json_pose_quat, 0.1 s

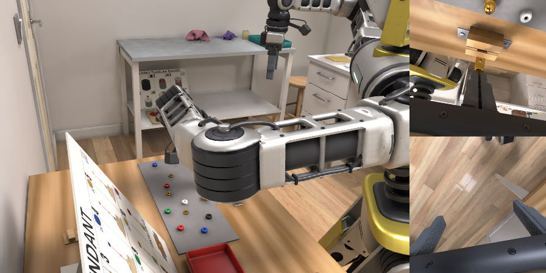R 308 -348 207, 0 0 -100, 0 100 0, 110. L 350 58 88, -51 -39 -76, 61 -79 0, 1. Base. Camera 230 778 506, 22 -87 -44, -96 -26 4
{"right": {"position": [0.308, -0.348, 0.207], "rotation": [0.000, 0.000, 1.000, 0.000], "gripper": 0.110}, "left": {"position": [0.350, 0.058, 0.088], "rotation": [0.109, 0.888, 0.305, -0.326], "gripper": 0.001}, "base": [0.000, 0.000, 0.000]}

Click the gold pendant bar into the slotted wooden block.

{"left": {"position": [0.350, 0.058, 0.086], "gripper": 0.000}}
